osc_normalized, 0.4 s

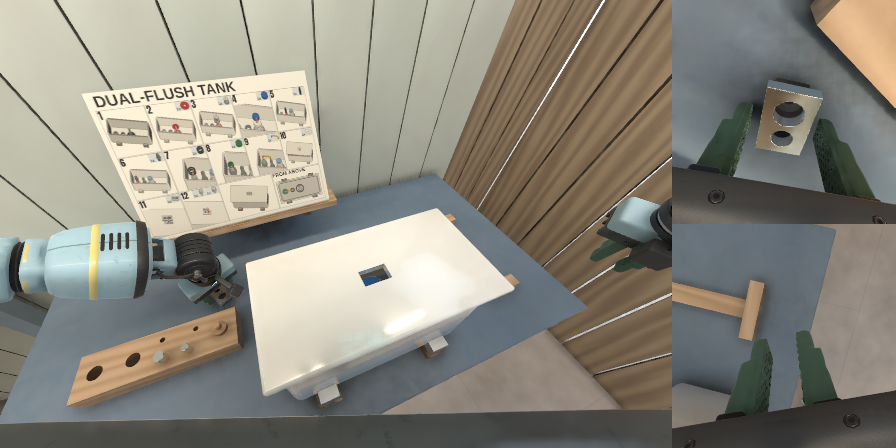R 403 -474 283, 24 -24 -94, -70 -71 1, 21. L 485 307 30, 13 16 -98, -75 66 1, 51. Base. Head -1 47. Camera 182 -1 618, 68 -1 -73, -2 -100 0

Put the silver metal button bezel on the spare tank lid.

[0.000, 0.000, 0.000, 0.000, 0.000, 0.000, 0.61, 0.000, 0.000, 0.000, 0.000, 0.000, 0.000, 0.50, 0.000, 0.000, 0.000, 0.000, 0.000]
